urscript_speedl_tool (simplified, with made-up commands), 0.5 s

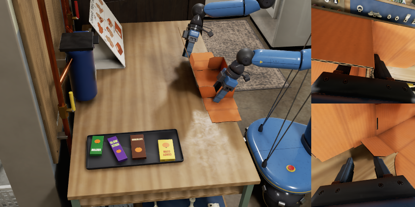R 169 997 1560, -26 82 -51, 10 -50 -86, 51. L 280 1022 1266, -46 88 -5, 11 0 -99, 52. Base. Camera 1822, 1 65 76, 100 -1 0

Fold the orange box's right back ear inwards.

right: speedl(in_tool([0.117, 0.074, 0.022, 0.61, 0.22, -0.14]), a=5)
right: rq_move(115)
left: speedl(in_tool([0.000, 0.000, 0.000, 0.00, 0.00, 0.00]), a=5)
left: rq_move(115)
set_base([0.000, 0.000, 0.000])
